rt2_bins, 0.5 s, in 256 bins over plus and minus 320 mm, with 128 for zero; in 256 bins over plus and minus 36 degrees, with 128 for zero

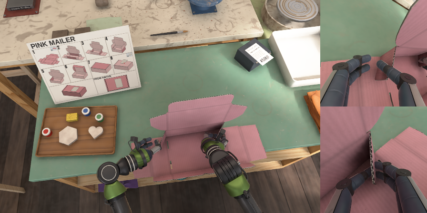R 601 -87 885, 55 -42 -72, -60 -80 0, 0, tips 0 -5 144, 12 8 146, -12 9 145. L 602 188 914, 63 -44 -64, -23 -89 39, 12, tips 0 15 145, 12 -14 147, -12 -14 147. Base. Camera 318 165 1828, 44 -3 -90, -12 -99 -3

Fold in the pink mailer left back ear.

0 128 128 128 128 128 128 255 128 128 128 128 128 128 128 128 128 116 107 128 160 113 140 230 128 128 128 128 128 128 128 128 128 128 128 128
